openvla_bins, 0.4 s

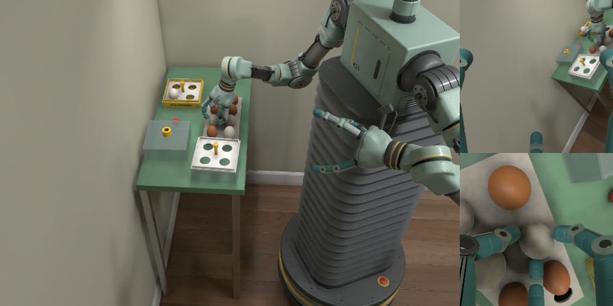R -58 -137 1780, -29 68 67, -52 -70 49, 43, tips 0 -29 147, 26 15 146, -25 14 147. L 227 -41 1071, -76 -28 59, 65 -42 64, 142, tips 0 82 147, 71 -41 147, -71 -41 147. Base. Camera 1217, -1 -70 -71

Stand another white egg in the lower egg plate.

127 128 129 128 128 128 66 128 131 128 126 126 128 132 126 127 128 128 128 128 128 128 255 128 128 128 128 128 128 128 128 128 128 128 128
